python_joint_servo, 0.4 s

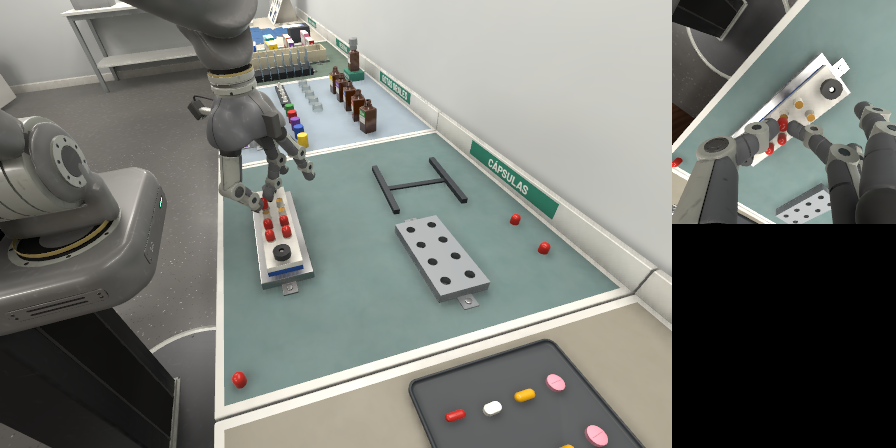R joints 93 40 112 142 -63 75 -16, 350 10 88, 0 0 -100, 74 68 0, 8, tips 0 -18 175, 30 94 176, 0 13 177, -30 98 175. Torso joints 665. Base. Camera 361 -472 407, 18 74 -65, 96 -28 -6
arm.servo_j([1.621, 0.706, 1.957, 2.476, -1.098, 1.307, -0.282])
arm.gripper.move(0.008)
arm.move_thumb(0.000, -0.018, 0.175)
arm.move_index(0.030, 0.094, 0.176)
arm.move_middle(0.000, 0.013, 0.177)
arm.move_ring(-0.030, 0.098, 0.175)
torso.move(0.665)
base.move(0.000, 0.000, 0.000)

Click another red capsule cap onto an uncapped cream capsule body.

arm.servo_j([1.591, 0.698, 1.908, 2.492, -1.109, 1.258, -0.251])
arm.gripper.move(0.000)
arm.move_thumb(0.000, -0.010, 0.173)
arm.move_index(0.030, 0.095, 0.176)
arm.move_middle(0.000, 0.001, 0.172)
